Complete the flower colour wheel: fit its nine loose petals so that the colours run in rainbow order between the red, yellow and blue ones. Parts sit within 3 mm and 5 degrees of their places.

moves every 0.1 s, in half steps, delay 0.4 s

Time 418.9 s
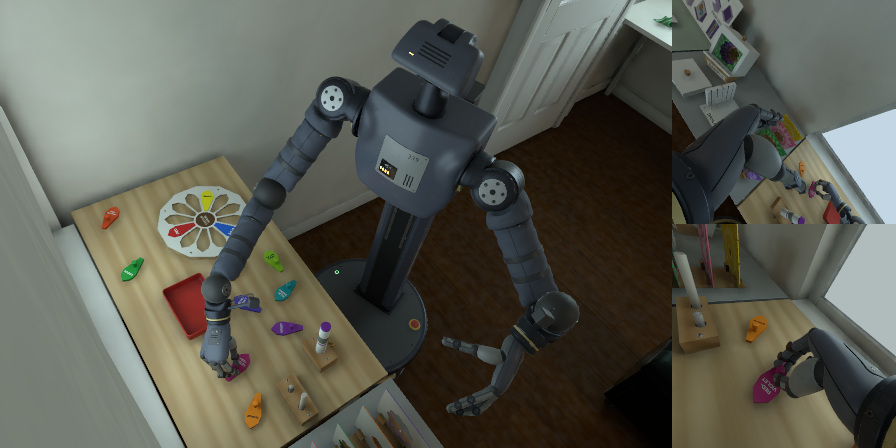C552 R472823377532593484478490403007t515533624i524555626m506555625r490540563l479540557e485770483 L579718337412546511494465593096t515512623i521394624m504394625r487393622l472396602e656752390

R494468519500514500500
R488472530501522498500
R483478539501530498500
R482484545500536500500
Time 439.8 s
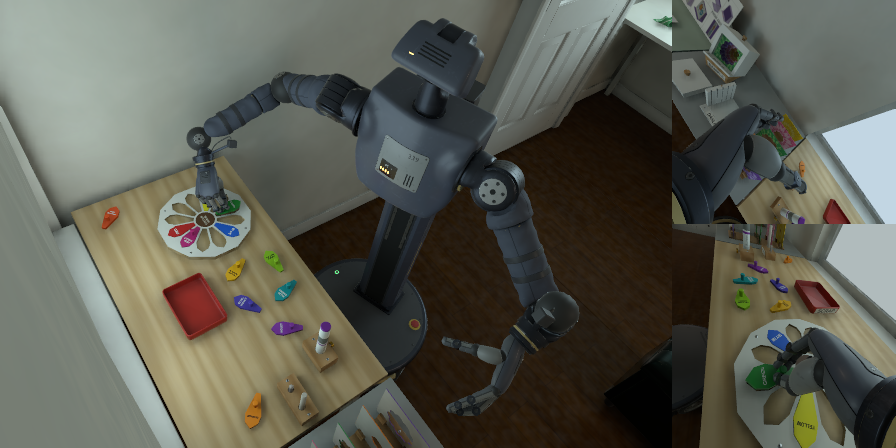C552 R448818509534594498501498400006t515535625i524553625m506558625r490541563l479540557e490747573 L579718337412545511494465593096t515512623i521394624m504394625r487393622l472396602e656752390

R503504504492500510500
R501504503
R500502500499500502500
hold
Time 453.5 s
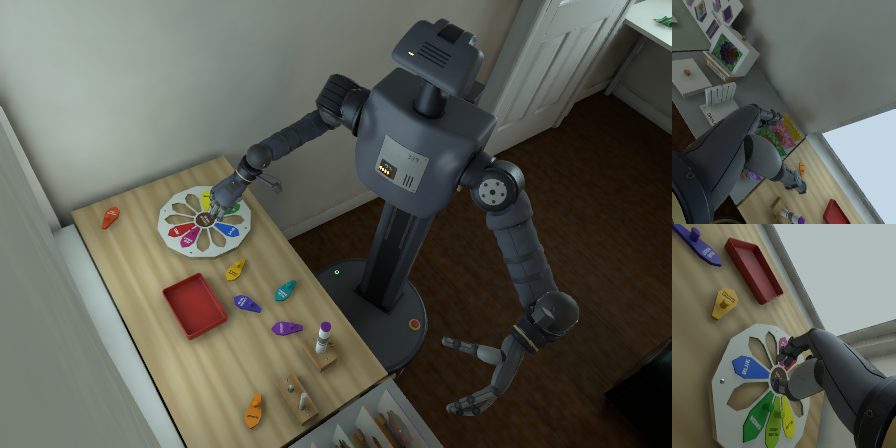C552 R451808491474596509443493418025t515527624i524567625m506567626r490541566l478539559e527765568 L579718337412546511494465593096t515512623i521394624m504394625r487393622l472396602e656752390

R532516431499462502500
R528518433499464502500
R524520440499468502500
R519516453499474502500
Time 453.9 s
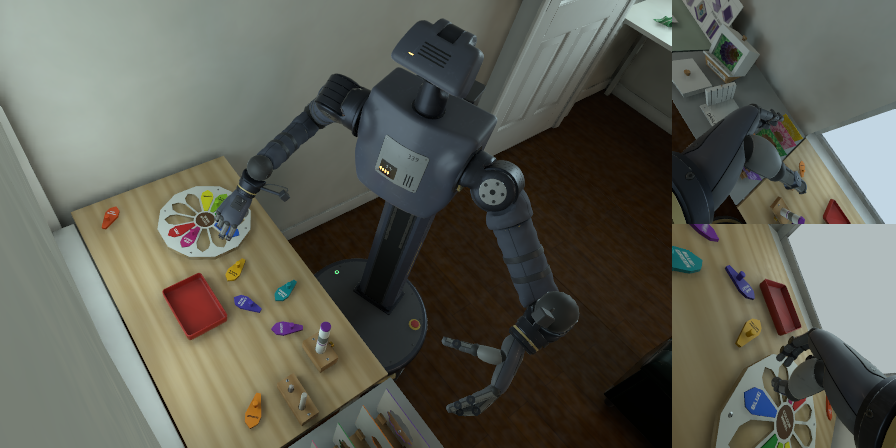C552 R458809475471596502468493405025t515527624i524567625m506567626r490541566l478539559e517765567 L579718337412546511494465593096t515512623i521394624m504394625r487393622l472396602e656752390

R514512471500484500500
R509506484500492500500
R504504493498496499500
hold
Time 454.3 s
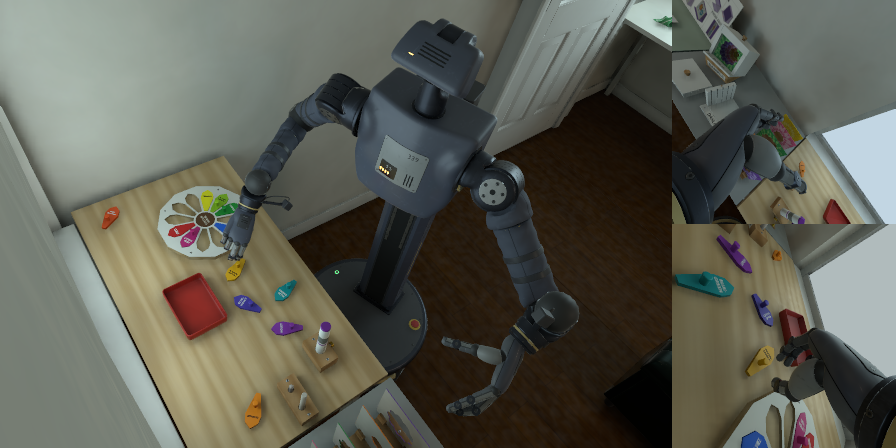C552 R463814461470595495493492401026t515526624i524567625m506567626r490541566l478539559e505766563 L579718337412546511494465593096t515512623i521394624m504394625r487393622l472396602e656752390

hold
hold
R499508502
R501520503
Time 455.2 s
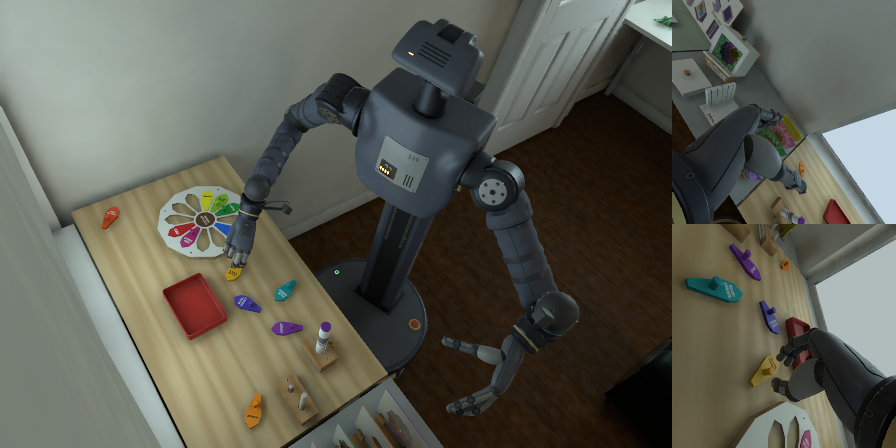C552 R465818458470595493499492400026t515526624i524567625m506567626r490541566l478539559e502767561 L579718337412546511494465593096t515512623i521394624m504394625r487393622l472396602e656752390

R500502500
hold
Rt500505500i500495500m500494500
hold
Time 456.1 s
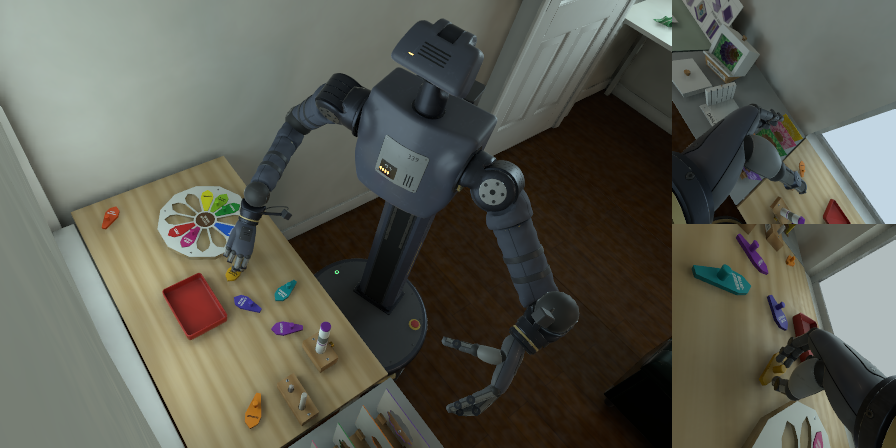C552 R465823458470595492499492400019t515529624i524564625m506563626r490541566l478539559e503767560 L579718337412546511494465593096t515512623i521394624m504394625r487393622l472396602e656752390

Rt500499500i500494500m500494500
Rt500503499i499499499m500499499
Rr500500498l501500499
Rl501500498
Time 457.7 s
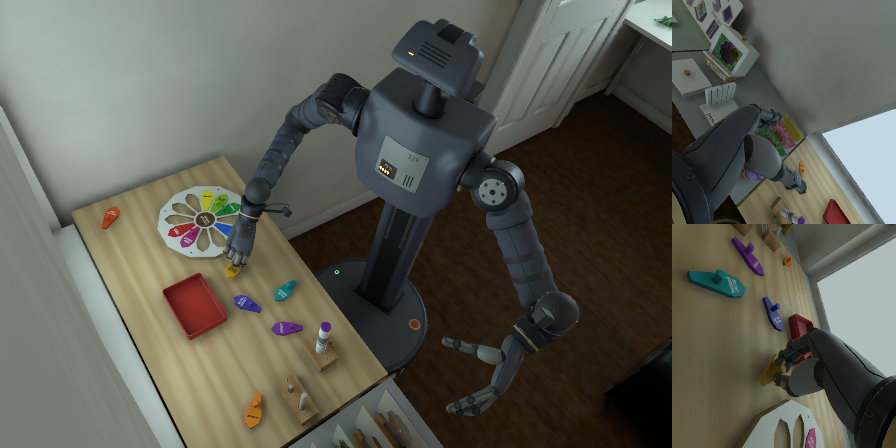C552 R464818458470595493498492400007t515534624i524558625m506555625r490541563l479539557e503767561 L579718337412546511494465593096t515512623i521394624m504394625r487393622l472396602e656752390

R473484533499538502500
R473486533499538502500
R473490533501540503500
R473490533501540503500
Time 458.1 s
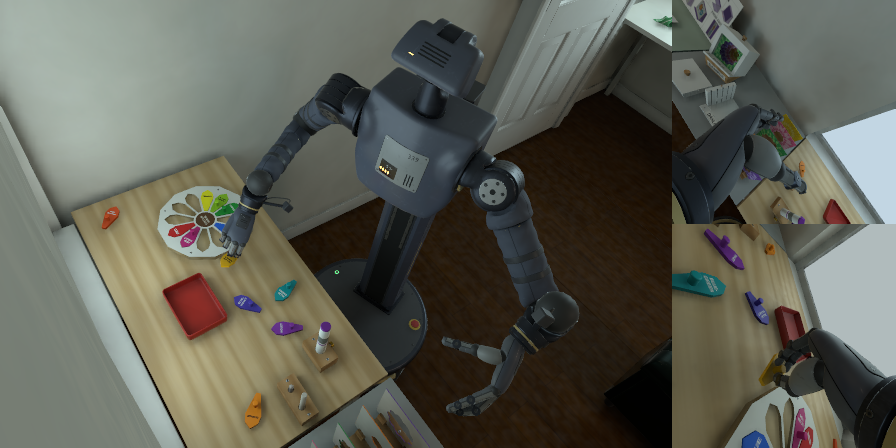C552 R461812463469595497481491402007t515534624i524558625m506555625r490541563l479539557e510769561 L579718337412546511494465593096t515512623i521394624m504394625r487393622l472396602e656752390

R473492533499538502500
R473492533499538502500
R473494533501540503500
R473496533501540503500e513514473
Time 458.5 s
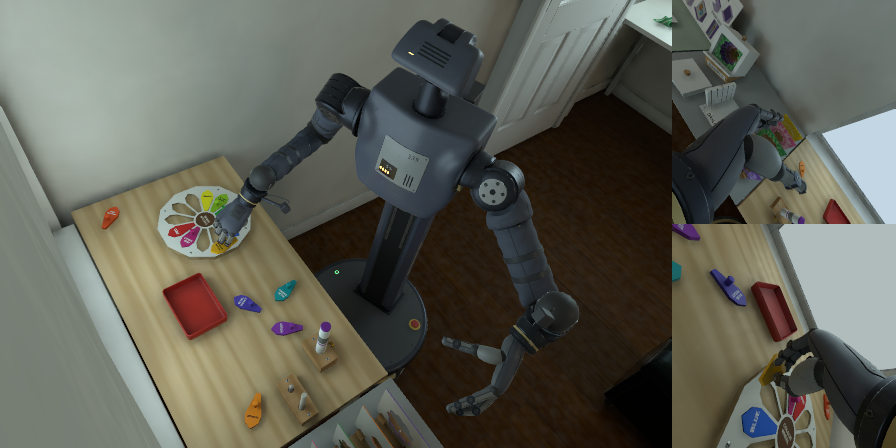C552 R455809471469595507451490414007t515534624i524558625m506555625r490541563l479539557e524775555 L579718337412546511494465593096t515512623i521394624m504394625r487393622l472396602e656752390

R471496532499540502500e497508485
R470496534501538503500e487504490
R472496535501538503500e486506488
R473496533501538503500e478506490
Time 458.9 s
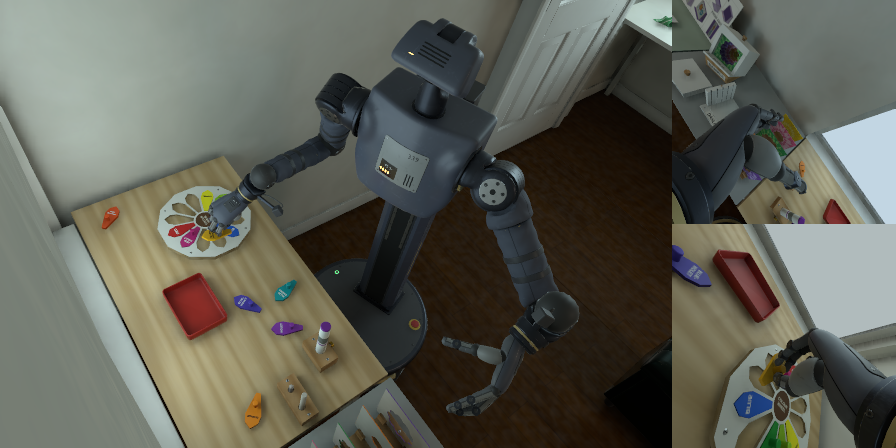C552 R450807478470594514431489429007t515534624i524558625m506555625r490541563l479539557e530778550 L579718337412546511494465593096t515512623i521394624m504394625r487393622l472396602e656752390

R473498533501540503500e479508484
R471498532501540503500
R470500534502538501500
R473500533500538500500e475508479
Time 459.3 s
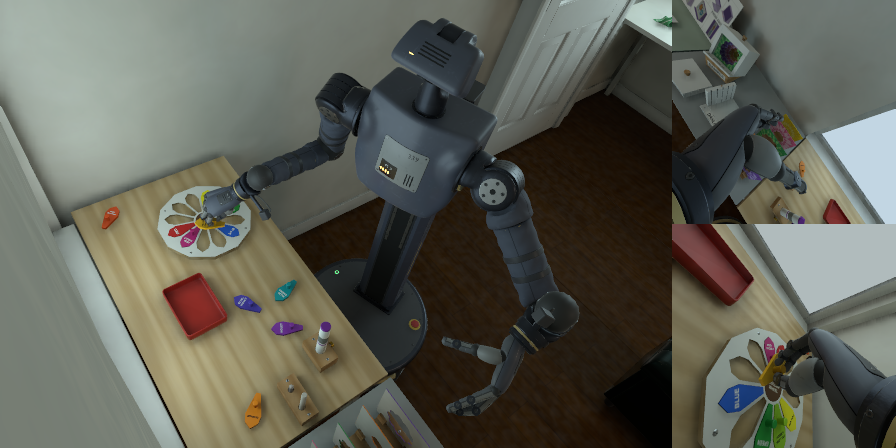C552 R444806486474594522413488452007t515534624i524558625m506555625r490541563l479539557e528780547 L579718337412546511494465593096t515512623i521394624m504394625r487393622l472396602e656752390

R473500533501540503500e467502486
R470502534501540503500e473506474
R469504535502538501500
R470506534502538501500
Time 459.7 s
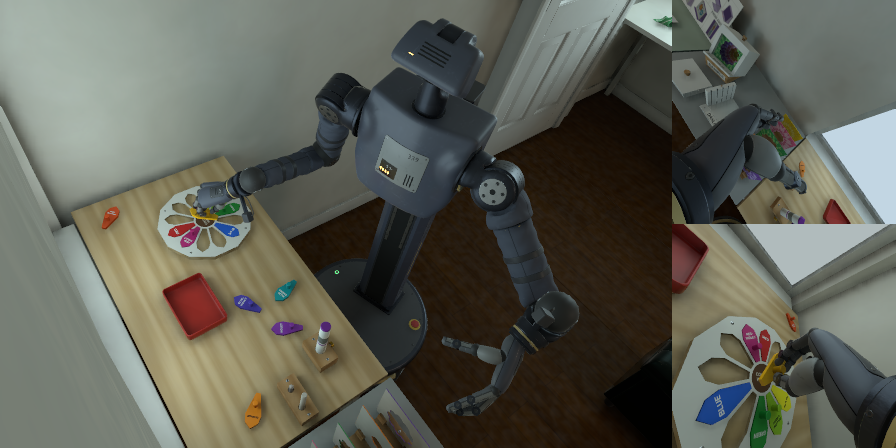C552 R437806494482594530403487482007t515534624i524558625m506555625r490541563l479539557e523782541 L579718337412546511494465593096t515512623i521394624m504394625r487393622l472396602e656752390

R473506533503538502500
R473508533502538501500
R473512533501538503500
R476518528501532503500
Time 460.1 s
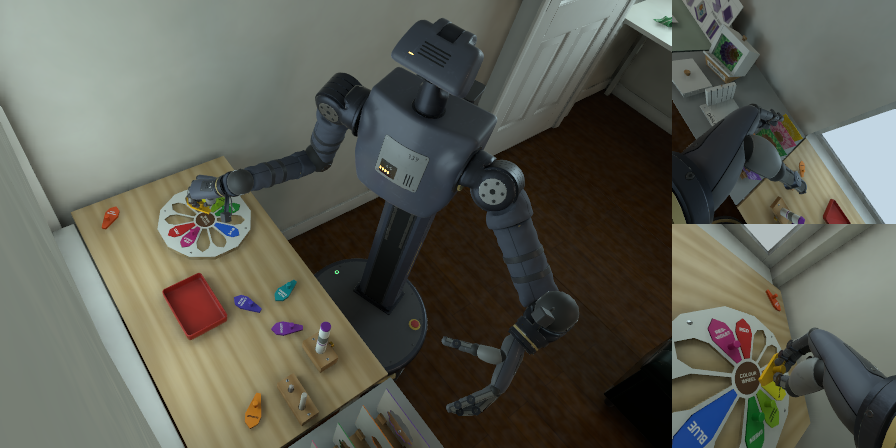C552 R431807502490593534402485511007t515534624i524558625m506555625r490541563l479539557e518784534 L579718337412546511494465593096t515512623i521394624m504394625r487393622l472396602e656752390

R481524522502524501500
R488526514502516501500
R493526508502508501500
R498522503
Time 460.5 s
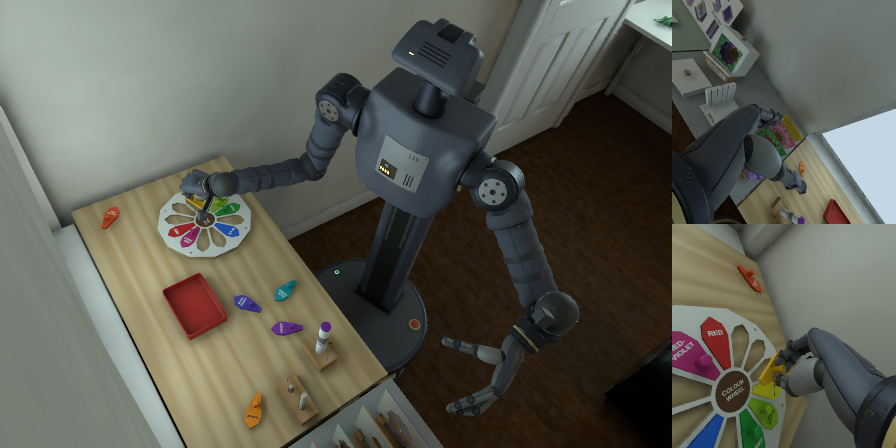C552 R426809508498593536408484535007t515534624i524558625m506555625r490541563l479539557e514785528 L579718337412546511494465593096t515512623i521394624m504394625r487393622l472396602e656752390

R499514502500500500500
hold
R500502500
hold
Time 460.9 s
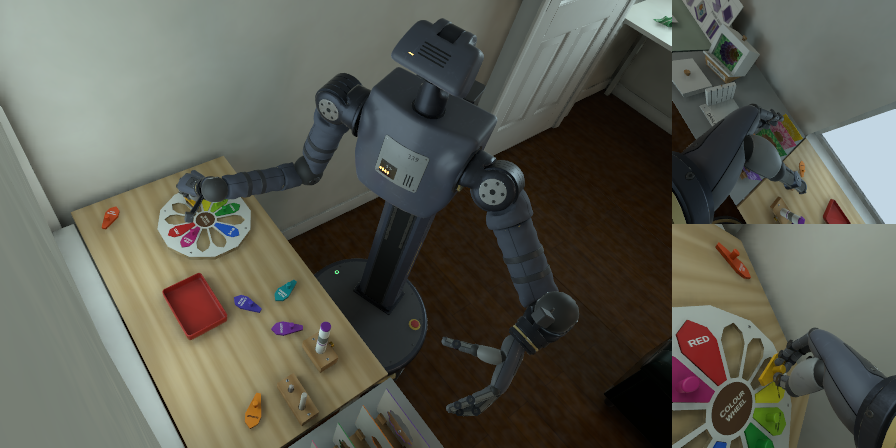C552 R423814511502593537413483547007t515534624i524558625m506555625r490541563l479539557e512785524 L579718337412546511494465593096t515512623i521394624m504394625r487393622l472396602e656752390

hold
R502502501
R503506504499500497500
R503510504
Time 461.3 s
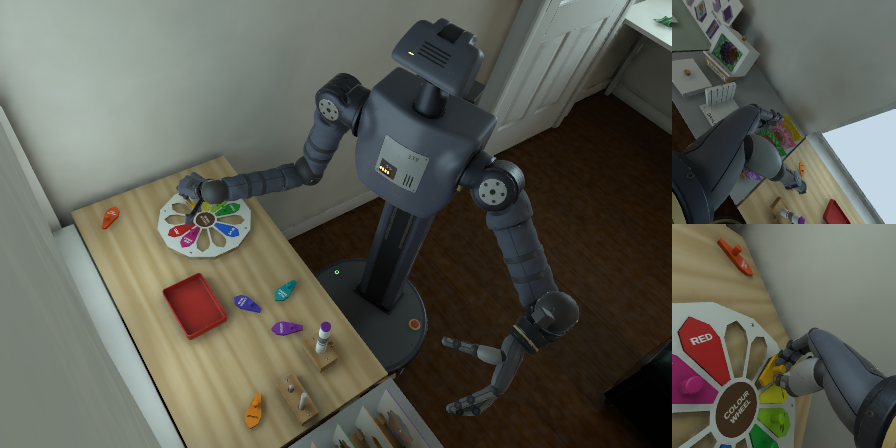C552 R423816511502593537413483547007t515534624i524558625m506555625r490541563l479539557e512785524 L579718337412546511494465593096t515512623i521394624m504394625r487393622l472396602e656752390

R503514502
R504512497
R505508496498500499500
R502506497493500496500
R500504500490500492500
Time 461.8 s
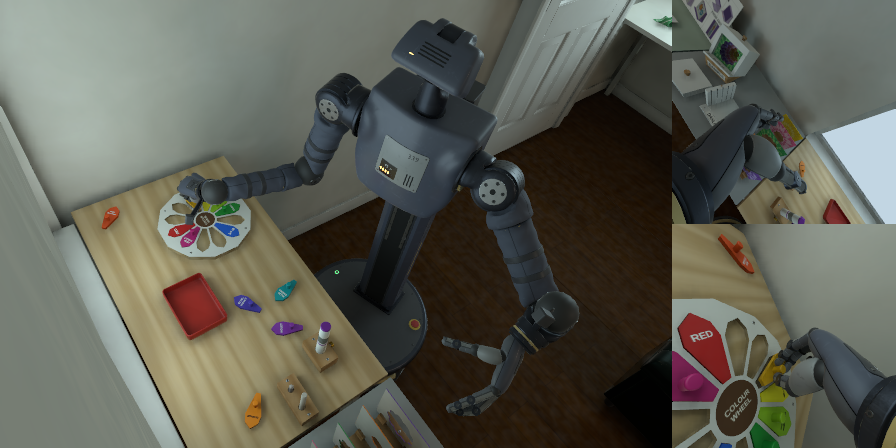C552 R424817512504593537413485547007t515534624i524558625m506555625r490541563l479539557e513785524 L579718337412546511494465593096t515512623i521394624m504394625r487393622l472396602e656752390

R498504503489500491500e492498507
R498504503490500492500
R499504502
R498500499498500499500
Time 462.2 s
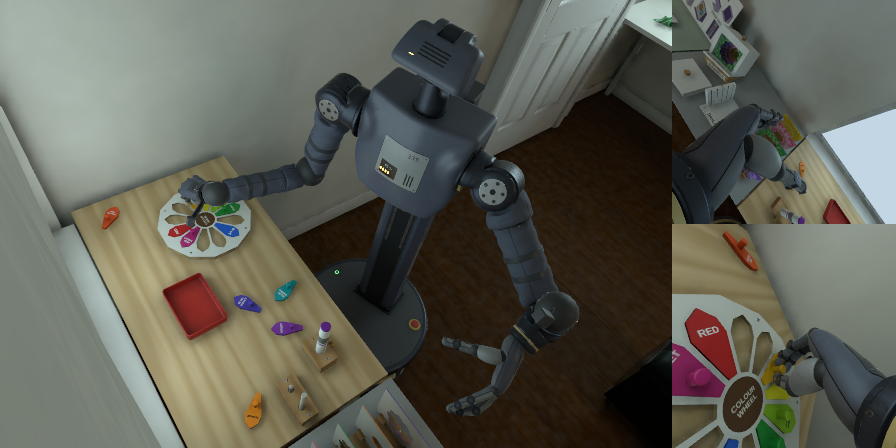C552 R425820511505593535413487547007t515534624i524558625m506555625r490541563l479539557e514786524 L579718337412546511494465593096t515512623i521394624m504394625r487393622l472396602e656752390

hold
R500500500
hold
Re487494527
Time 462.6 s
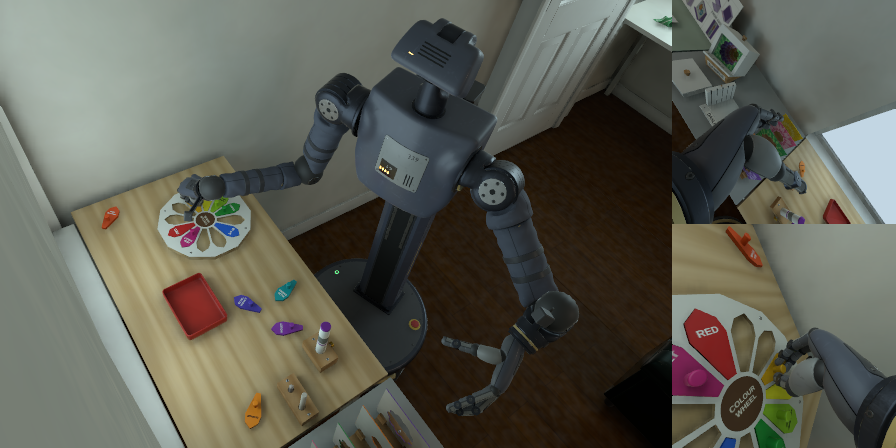C552 R424820512509595529412494548007t515535624i524559625m506556625r490541563l479539557e512785524 L579718337412546511494465593096t515512623i521394624m504394625r487393622l472396602e656752390

Re472484551
Re465478558
R500500500498500499500e463474555
Re465476547
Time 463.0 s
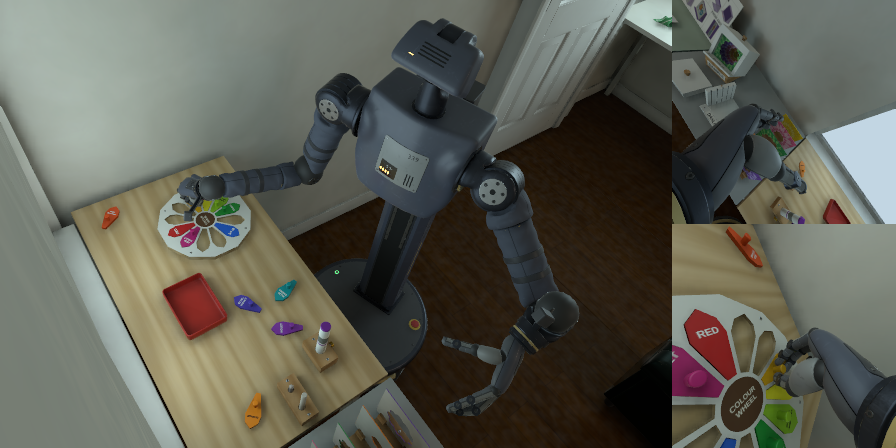C552 R424820512509595529412494548007t515535624i524559625m506556625r490541563l479539557e512785524 L579718337412546511494465593096t515512623i521394624m504394625r487393622l472396602e656752390

hold
hold
hold
Rt500501500l500500499
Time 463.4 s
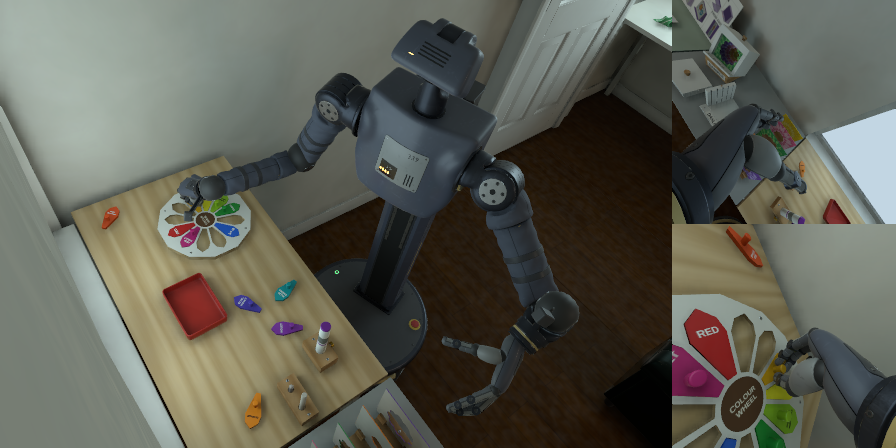C552 R424821512509595529412494548007t515535624i524559625m506556625r490541563l479539557e505781536 L579718337412546511494465593096t515512623i521394624m504394625r487393622l472396602e656752390

Ri500499500m500499500l500500499
Rt500499500i500501500m500501500l500500501
Rt500498500i500503500m500503500l500500501
Rt500496500i500504500m500504500
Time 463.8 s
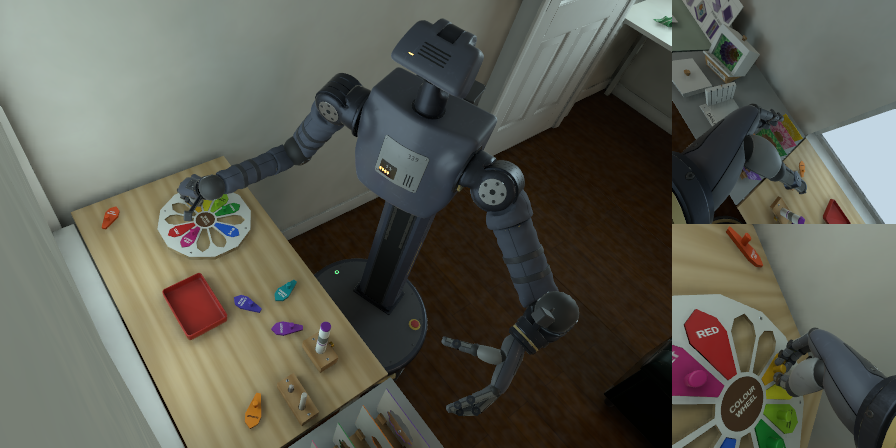C552 R424820512510595529412494548007t515535624i524559625m506556625r490541563l479539557e503779539 L579718337412546511494465593096t515512623i521394624m504394625r487393622l472396602e656752390

Rt500495500i500505500m500506500
Ri500504500m500507500r500500502l501500501
Rt500497500
Rr500500502l500500501
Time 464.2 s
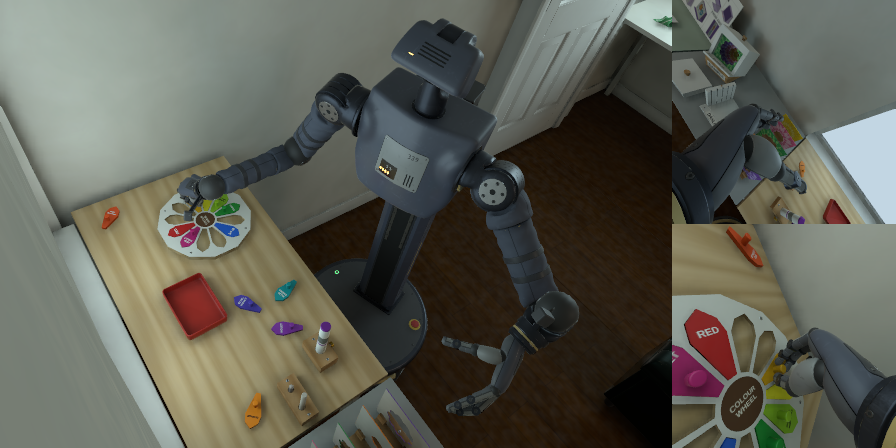C552 R424820512510595529412495548009t515534624i524560625m506557626r490541563l478539557e503779539 L579718337412546511494465593096t515512623i521394624m504394625r487393622l472396602e656752390

Rr500500502l500500501
hold
R500494500
R500488500
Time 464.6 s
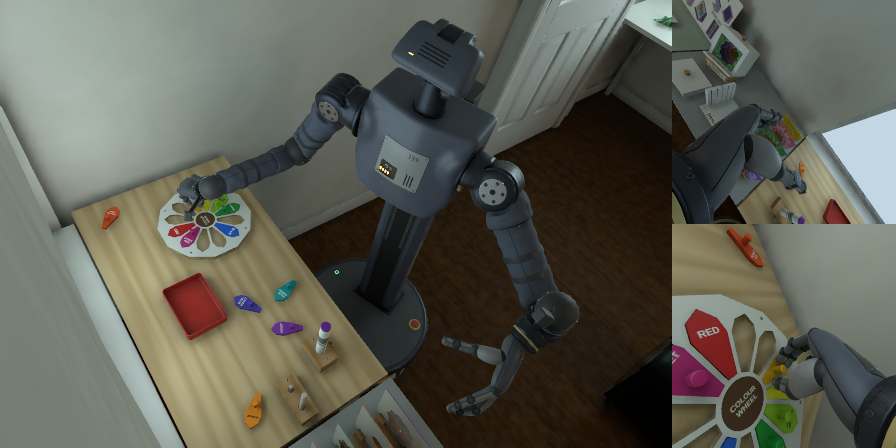C552 R424820511510595529412494548020t515529624i524565625m506564625r490540564l479539558e503779539 L579718337412546511494465593096t515512623i521394624m504394625r487393622l472396602e656752390

R500478500
R497468501e489492508
R490462497500496500500
R479462493503490499500t500499500i500501500m500501500
R459466487503482499500
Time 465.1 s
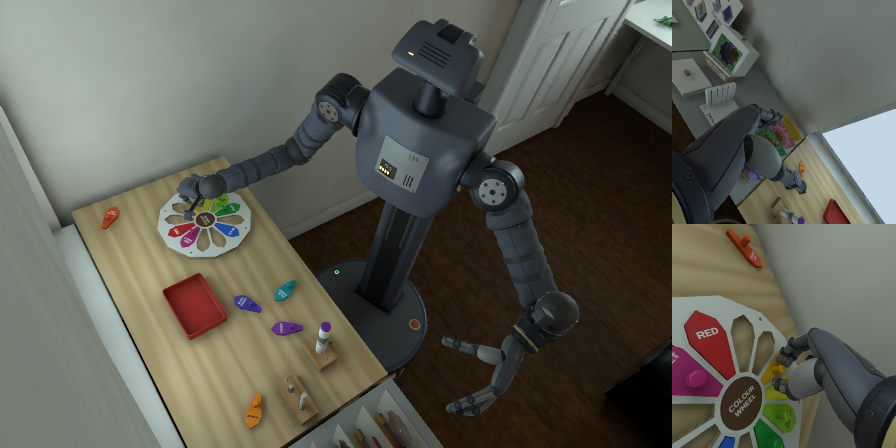C552 R424819511510595529412494548022t515529624i524565625m506565626r490540566l478539559e503779539 L579718337412546511494465593096t515512623i521394624m504394625r487393622l472396602e656752390

R443472480502476501500
R429482475502470501500
R422488472502466501500t501499500i500501500m500501500
R417494472502464501500
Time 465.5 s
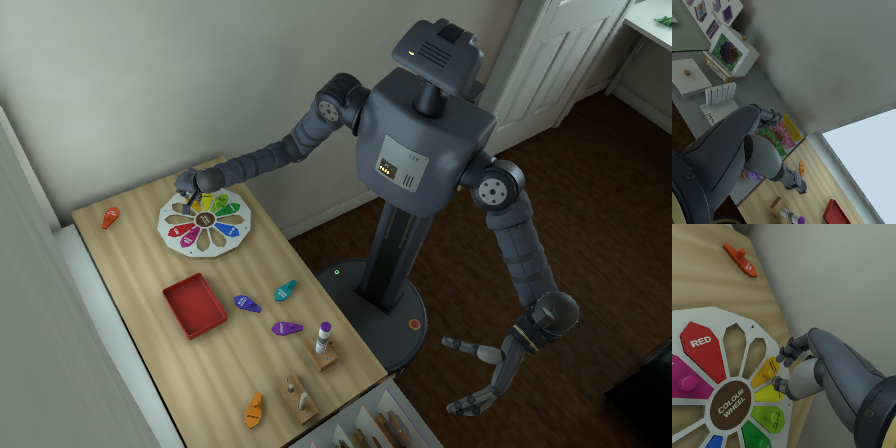C552 R422812511509595530411494545022t515528624i524565625m506565626r490540566l478539559e500778540 L579718337412546511494465593096t515512623i521394624m504394625r487393622l472396602e656752390

R417498472503464502500
R417502472503464502500t500499500
R417506472501462503500
R417508472501462503500
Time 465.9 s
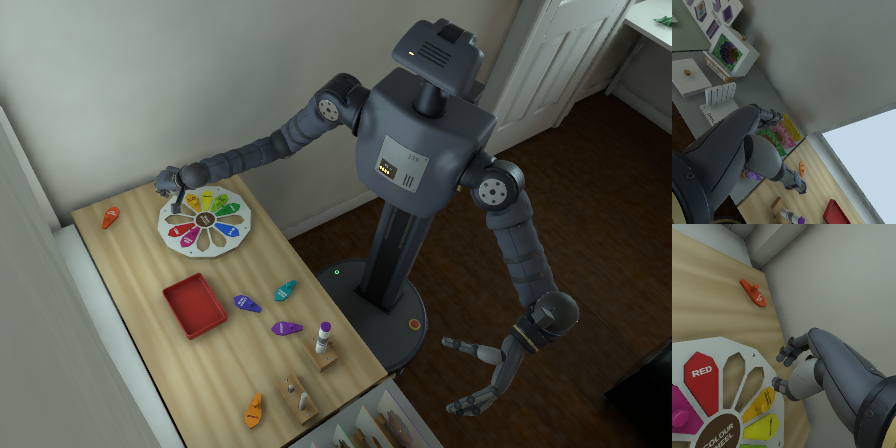C552 R407807506502595532403494525024t515528624i524566625m506566626r490540566l478539559e490773539 L579718337412546511494465593096t515512623i521394624m504394625r487393622l472396602e656752390

R419512473501464503500
R417518472501464503500
R419522473500464504500
R426522477500468504500
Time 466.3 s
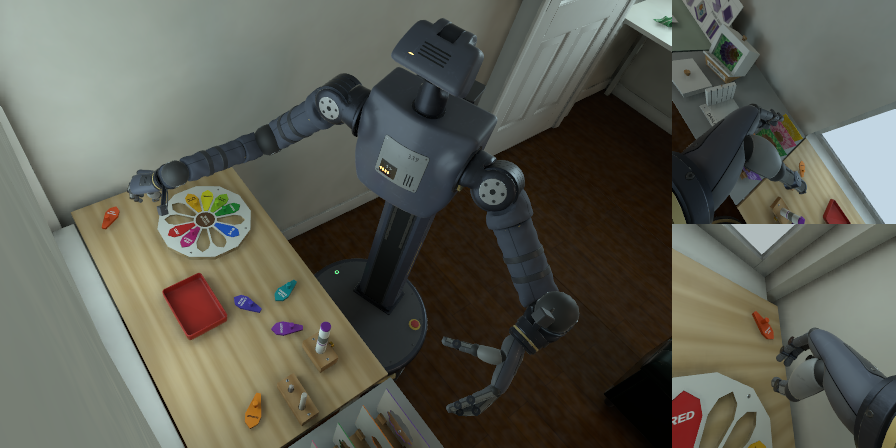C552 R389808500492594534400493498025t515526624i524567625m506567626r490540566l478539559e479768536 L579718337412546511494465593096t515512623i521394624m504394625r487393622l472396602e656752390

R440522480501472503500
R458516486501480503500
R474512490499488502500
R489506496499494502500
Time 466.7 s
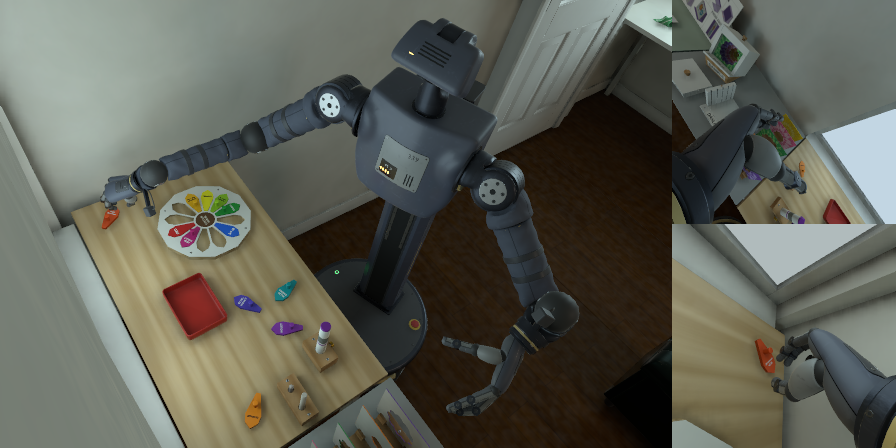C552 R371811494482593532404492472026t515526624i524567625m506567626r490540566l478539559e470762530 L579718337412546511494465593096t515512623i521394624m504394625r487393622l472396602e656752390

hold
hold
R500500500
R500508500
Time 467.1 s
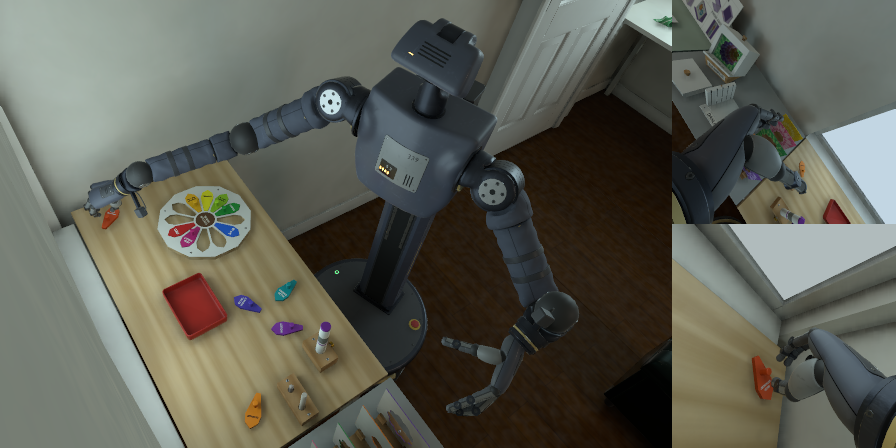C552 R361814491477593529410491458026t515526624i524567625m506567626r490540566l478539559e464757523 L579718337412546511494465593096t515512623i521394624m504394625r487393622l472396602e656752390

R501516503
R503522504
R503524504
R501524503
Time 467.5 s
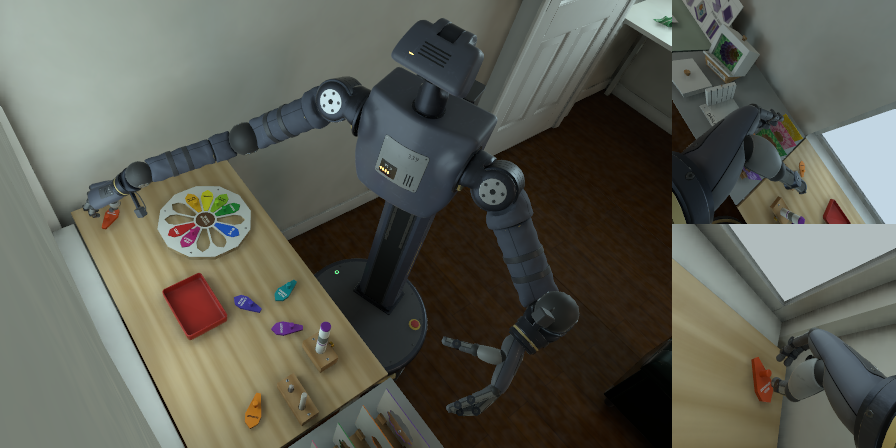C552 R360815491476593529410490457026t515526624i524567625m506567626r490540566l478539559e464757523 L579718337412546511494465593096t515512623i521394624m504394625r487393622l472396602e656752390

R499522502500502500500
R500516500
R501512498
hold
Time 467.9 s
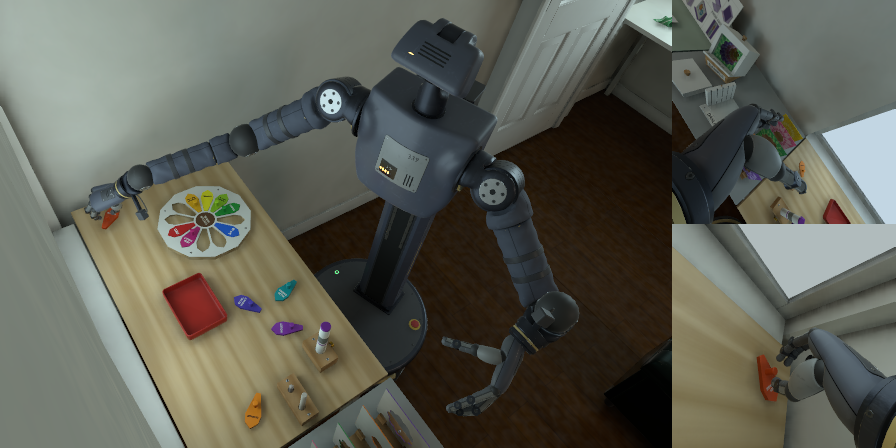C552 R361819492476593529410490457026t515526624i524567625m506567626r490540566l478539559e464758521 L579718337412546511494465593096t515512623i521394624m504394625r487393622l472396602e656752390

hold
hold
Rt500505500i500495500m500494500
hold
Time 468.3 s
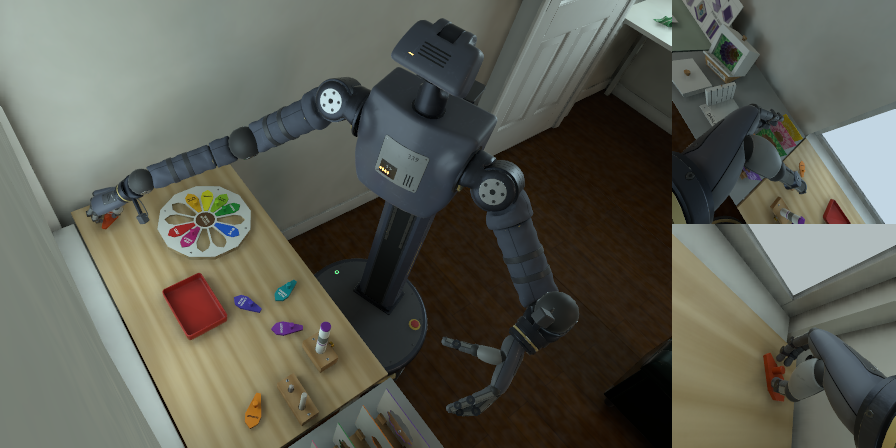C552 R361823492476593529410490458026t515526624i524567625m506567626r490540566l478539559e464758519 L579718337412546511494465593096t515512623i521394624m504394625r487393622l472396602e656752390

Ri500495500m500494500
Rt500504500i500494500m500494500
Rt500503500i500495500m500494500
Rt500504500i500494500m500494500
Rt500504500i500494499m500494499
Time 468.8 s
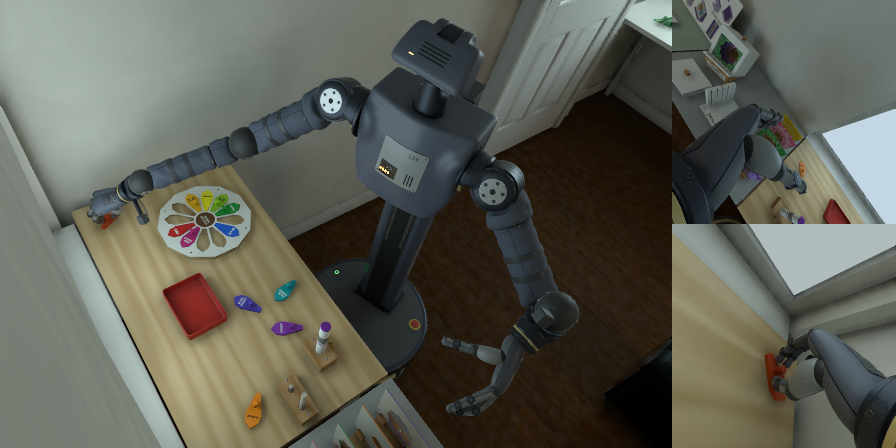C552 R361823492476593529410490458019t515529624i524564626m506563626r490540566l478539559e464758519 L579718337412546511494465593096t515512623i521394624m504394625r487393622l472396602e656752390

Rt500499500i500494500m500499499
Rt500501500i500497500m500498499
Rt500504499i499500500m500497499r500500499
Rr500500498l501500498
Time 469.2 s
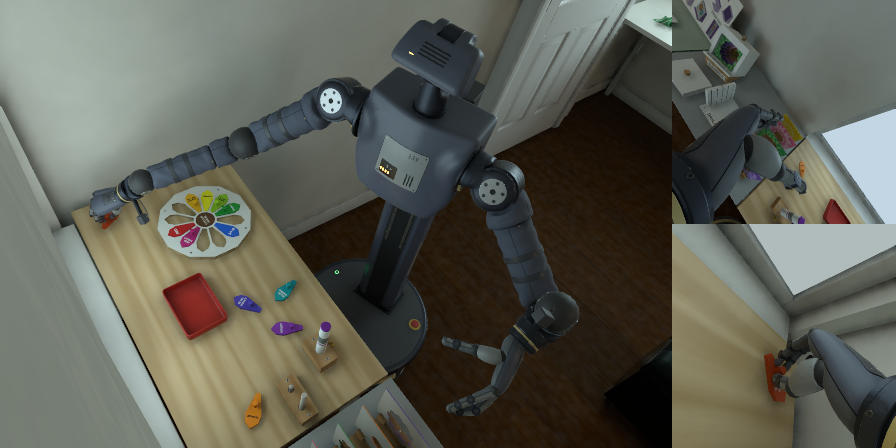C552 R361823492476593529410490458009t515533624i524558626m506557626r490540566l478539559e464758519 L579718337412546511494465593096t515512623i521394624m504394625r487393622l472396602e656752390

Rm500497499r500500497
hold
hold
R500496500
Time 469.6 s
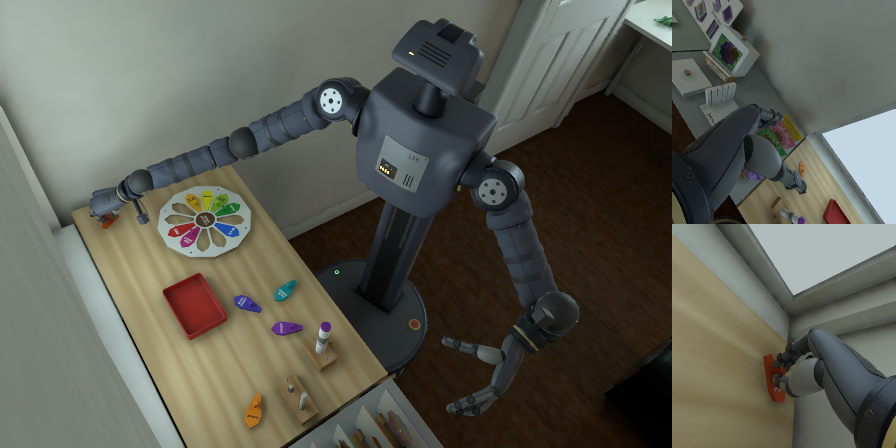C552 R361823492476593529410490458008t515532625i524554626m506555626r490540565l478539559e464758519 L579718337412546511494465593096t515512623i521394624m504394625r487393622l472396602e656752390

R500488500
R499476502500498500500
R502468501
R510464503500492500500
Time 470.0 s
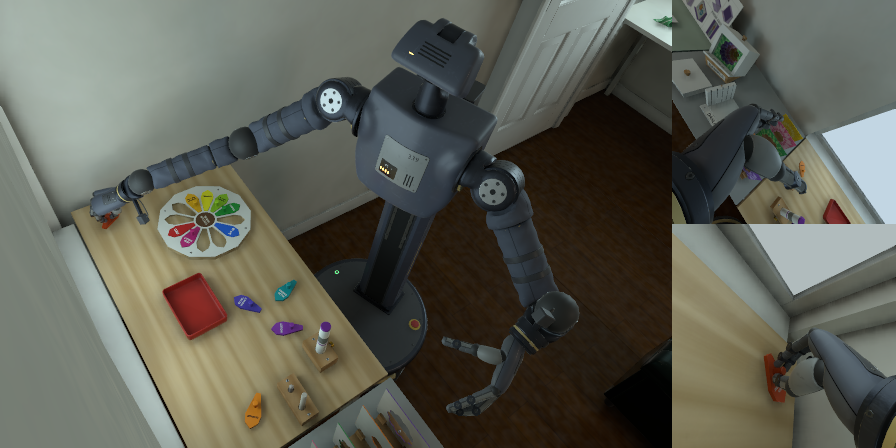C552 R361823492476593529410490458008t515533625i523555626m506556626r490540563l479539557e464758519 L579718337412546511494465593096t515512623i521394624m504394625r487393622l472396602e656752390

R517466503500486500500
R525472505503476499500
R533478502503470499500
R538482505500466500500
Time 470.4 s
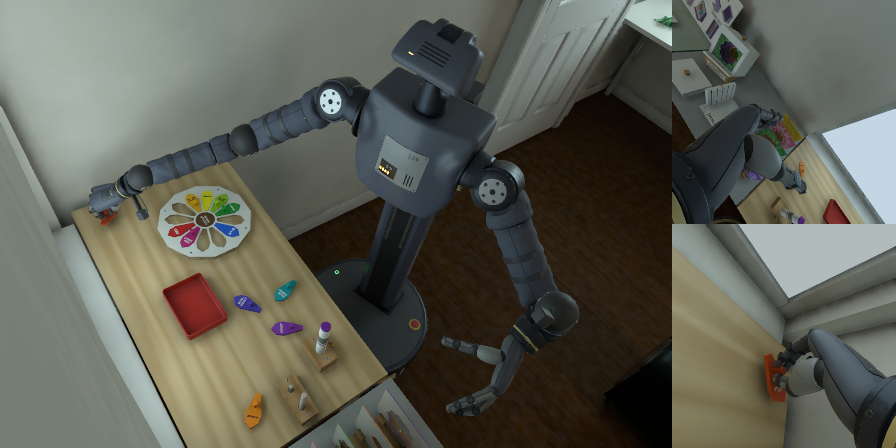C552 R361818492476593529411490456008t515533625i523555626m506555626r490540563l479539557e464758522 L579718337412546511494465593096t515512623i521394624m504394625r487393622l472396602e656752390

R541486504500462500500e507470577
R543488505503460499500
R543490505503462499500
R541492504501462498500
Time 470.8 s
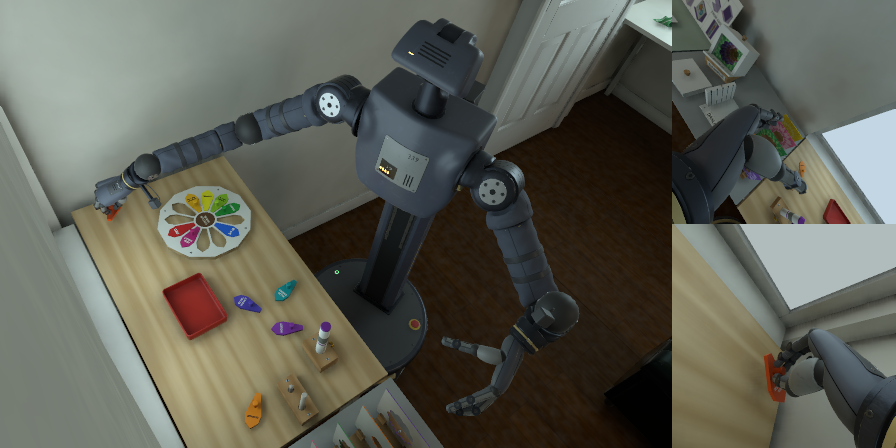C552 R367812492470592525420491441008t515533625i523555626m506555626r490540563l479539557e467757534 L579718337412546511494465593096t515512623i521394624m504394625r487393622l472396602e656752390

R540494506500462500500
R540494506502462501500
R540494506502462501500
R540494506500462500500e502464529
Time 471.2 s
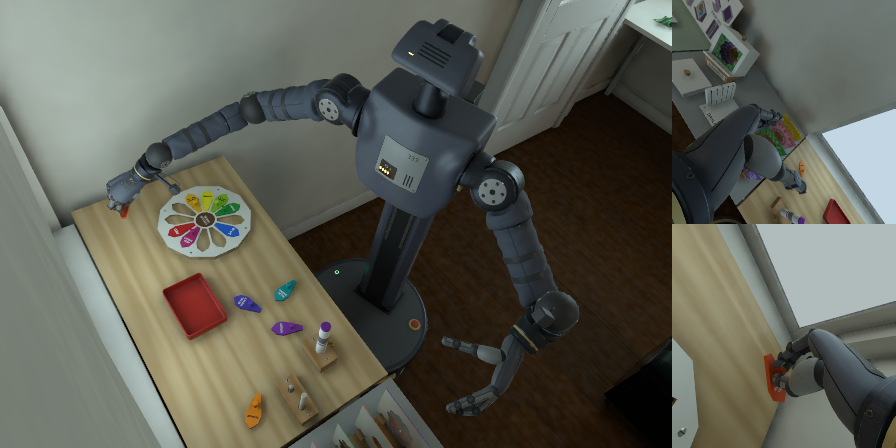C552 R376809493464592517440492420008t515533625i523555626m506555626r490540563l479539557e468750549 L579718337412546511494465593096t515512623i521394624m504394625r487393622l472396602e656752390

R540496506500462500500e512488523
R541498504502462501500
R541498504502462501500
R540498506502462501500
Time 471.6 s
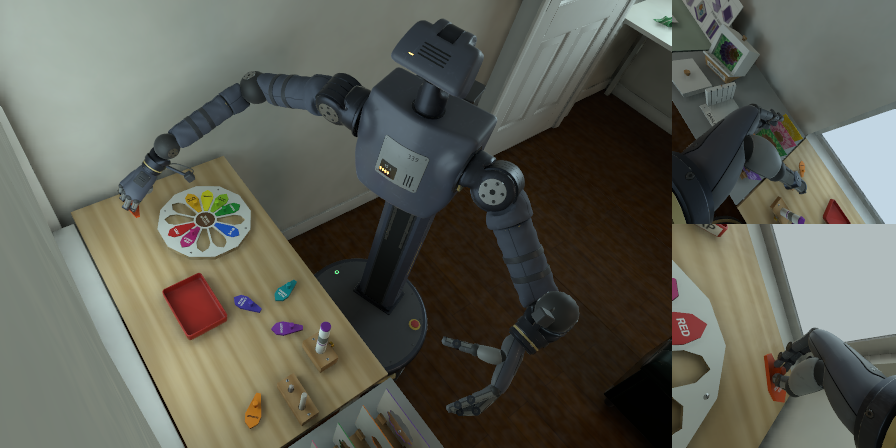C552 R384808494460591508465493407008t515533625i523555626m506555626r490540563l479539557e468739559 L579718337412546511494465593096t515512623i521394624m504394625r487393622l472396602e656752390

R540498506502460501500
R538498505502460501500
R538500505502462501500
R538504505502462501500
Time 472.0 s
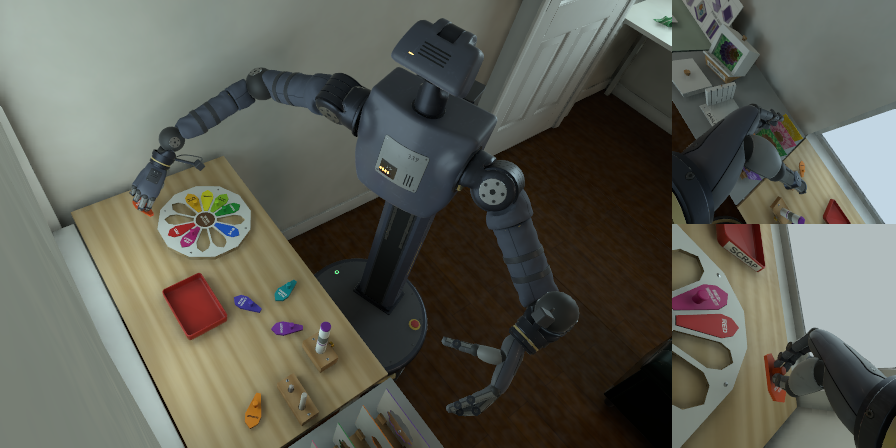C552 R393807495458591497492493401008t515533625i523555626m506555626r490540563l479539557e472739563 L579718337412546511494465593096t515512623i521394624m504394625r487393622l472396602e656752390

R538504505499462502500
R538504505499462502500
R537506507502462501500
R537508507502462501500
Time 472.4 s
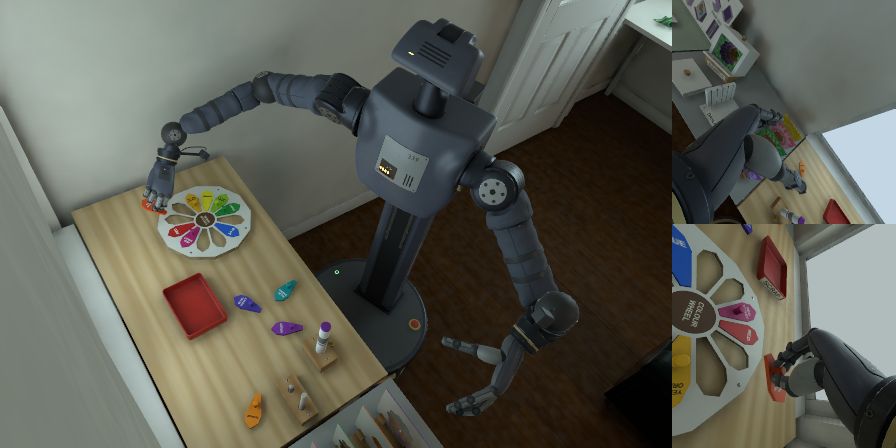C552 R401807495460591486521494402008t515533625i523555626m506555626r490540563l479539557e476742565 L579718337412546511494465593096t515512623i521394624m504394625r487393622l472396602e656752390

R537510504500464500500e497498498
R532516504500470500500e495500497
R523522504502476501500e497504494
R514528503502486501500e499510490
